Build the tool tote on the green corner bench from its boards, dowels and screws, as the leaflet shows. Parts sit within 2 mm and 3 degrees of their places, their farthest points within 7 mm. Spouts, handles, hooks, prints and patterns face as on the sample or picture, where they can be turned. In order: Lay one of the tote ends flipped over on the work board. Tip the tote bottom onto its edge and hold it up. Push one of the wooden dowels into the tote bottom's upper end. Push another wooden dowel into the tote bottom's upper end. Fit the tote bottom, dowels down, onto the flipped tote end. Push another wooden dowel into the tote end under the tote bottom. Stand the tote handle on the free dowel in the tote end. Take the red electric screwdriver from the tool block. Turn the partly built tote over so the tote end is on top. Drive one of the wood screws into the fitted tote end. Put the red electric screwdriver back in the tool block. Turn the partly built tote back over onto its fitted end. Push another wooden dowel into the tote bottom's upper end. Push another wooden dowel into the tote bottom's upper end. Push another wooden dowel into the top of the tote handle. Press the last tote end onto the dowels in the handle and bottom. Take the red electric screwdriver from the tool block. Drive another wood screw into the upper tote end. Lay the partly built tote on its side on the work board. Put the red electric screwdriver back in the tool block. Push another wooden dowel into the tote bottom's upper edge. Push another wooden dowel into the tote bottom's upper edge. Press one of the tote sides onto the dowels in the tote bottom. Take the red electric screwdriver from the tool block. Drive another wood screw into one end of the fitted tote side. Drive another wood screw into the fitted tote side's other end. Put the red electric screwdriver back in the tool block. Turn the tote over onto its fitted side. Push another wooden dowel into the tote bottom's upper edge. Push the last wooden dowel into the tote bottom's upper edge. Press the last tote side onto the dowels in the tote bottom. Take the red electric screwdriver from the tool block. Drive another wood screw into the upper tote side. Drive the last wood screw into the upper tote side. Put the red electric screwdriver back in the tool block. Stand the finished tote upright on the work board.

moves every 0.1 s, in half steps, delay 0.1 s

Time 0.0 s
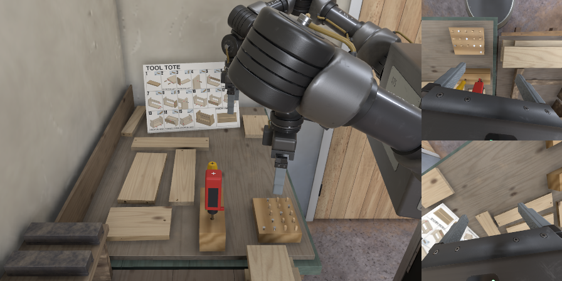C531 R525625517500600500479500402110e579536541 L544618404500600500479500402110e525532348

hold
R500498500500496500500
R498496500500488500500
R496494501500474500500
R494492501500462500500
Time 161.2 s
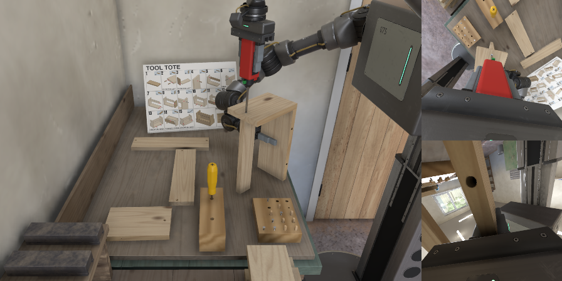C531 R564647494567500426574501567018e560599570 L531575469500600502434498575042e572496418

hold
L498530500
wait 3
L498528498
L498516498
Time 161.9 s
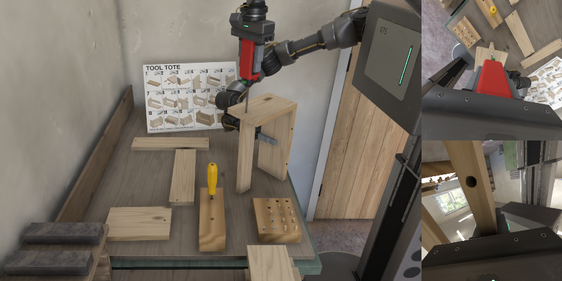C531 R564647494567500426574501567018e560599570 L531575469500600502434498576042e572496418

L498506498
L498502500
R500500500
hold
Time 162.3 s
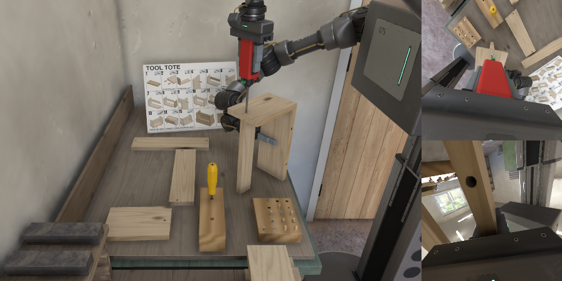C531 R564647494568500426574501568018e560599570 L531575469501600502436500577042e572496418

L502504500
hold
hold
hold
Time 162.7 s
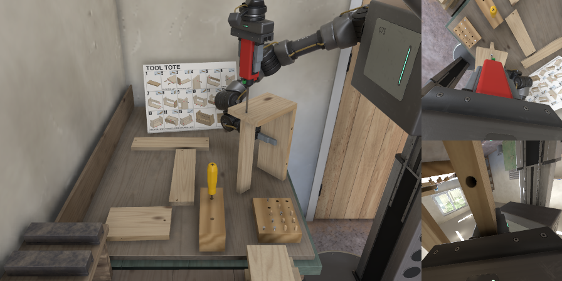C531 R564647494568500426574501568018e560599570 L531575469501600502436499577042e572496418

hold
hold
hold
hold
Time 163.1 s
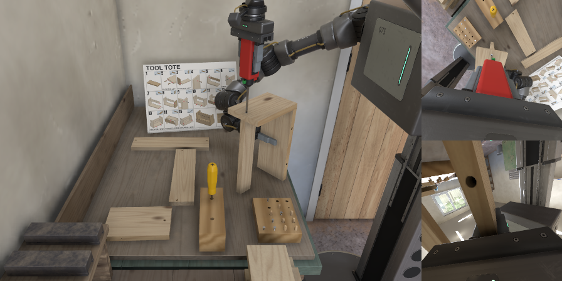C531 R564647494568500427573501568018e560599570 L531575469501600502436500577042e572496419

hold
hold
hold
hold
hold
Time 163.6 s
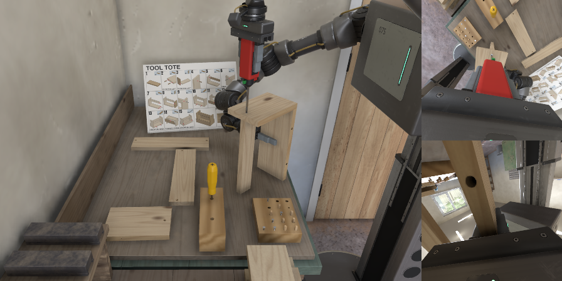C531 R564647494568500426574501568018e559599570 L531575469501600502436499577042e572496418

hold
hold
hold
hold
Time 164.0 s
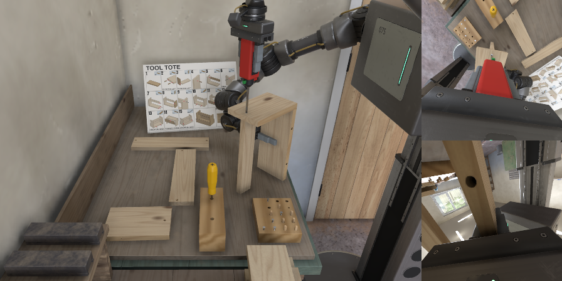C531 R564647494568500426574501568018e560599570 L531575469501600502436499577042e572496418

L497486497
L495470489500504500500
L481474461500510500500
L470494431500520500500
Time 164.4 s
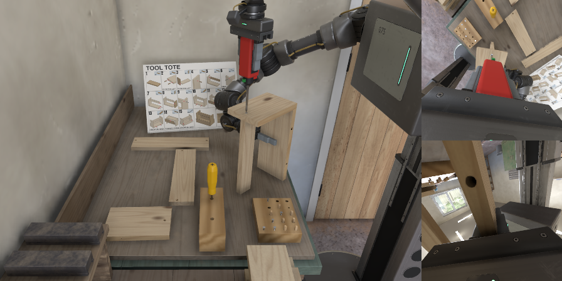C531 R564647494568500427573500568018e559599570 L531574469502600502437500577042e573495419

L461530417500526500500
L461558419500528502500e480518449
L465574426500528502500e475526452
R500498500 L469576433500528500500e474532457
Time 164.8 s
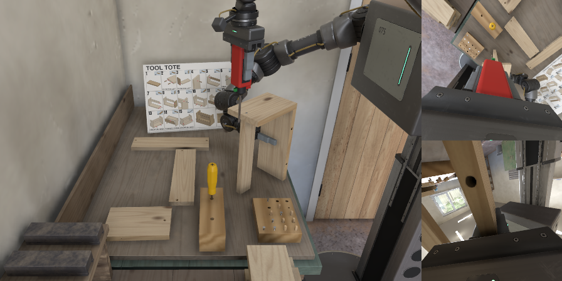C531 R564647494568500427573500568018e559599570 L523578453502600501450500587042e571496410

R500482500 L471578433500528500500
R500464498 L471578433500528502500e465552455
R494450491498504500500 L471578433500526502500e462564449
R486448485496510501500 L471578433500526500500e462572449
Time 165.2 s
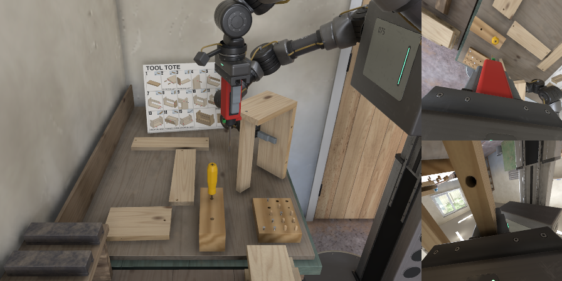C531 R564646494568501427573500568018e560598572 L518592441502600501466500594042e565504401

R464464469496520501500 L471578433498528500500e468570456
R443484457497530503500 L471580433498528502500e472572457
R434498451496536501500 L472580439500526502500e475574461
R434498451495536503500 L475576444500522500500e478570468
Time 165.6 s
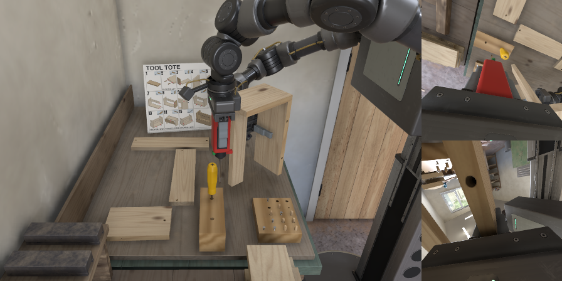C531 R557638488559501419581499559018e565603576 L510610426502600500488500599042e558519391

R448498458497530503500 L486566464500514500500e484554483
R465498471495520505500 L494550483
R484498485493512514500 L501526496500502502500
R495496495487504525500
